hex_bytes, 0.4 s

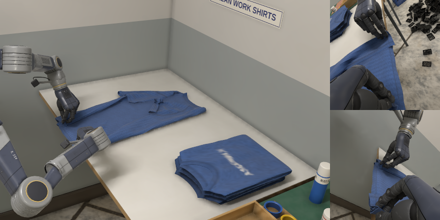R -257 871 1269, -14 93 34, -35 -37 86, 1, tips 16 36 126, 26 53 126, 6 51 127, -10 43 56, -22 42 51. L -364 858 1447, -10 99 8, -77 -14 62, 0, tips 14 -43 124, 24 -45 124, 6 -51 126, -10 -43 56, -22 -42 51. Base. Camera 1692, 3 47 88, 100 -7 0

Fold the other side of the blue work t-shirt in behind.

7E67F181D800800800FFF8008008008008008008008008008008008008008008007F27CC85C91E7F784EFEE800800800800800800800800800800800800800800800800800800
